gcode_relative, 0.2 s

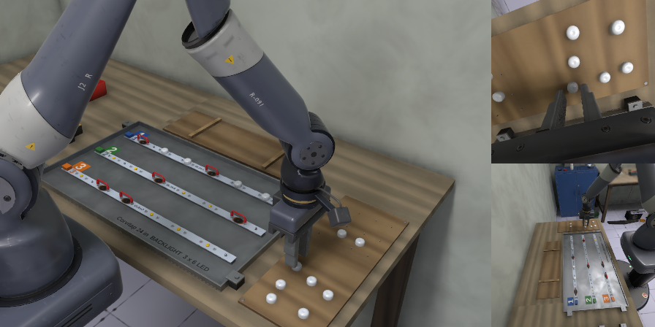R 380 -279 32, 1 0 -100, -100 2 -1, 24. Base. Camera -195 -599 640, 67 50 -55, 60 -80 1

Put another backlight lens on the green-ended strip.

G91 G1 X-0.5 Y-1.2 Z-2.2
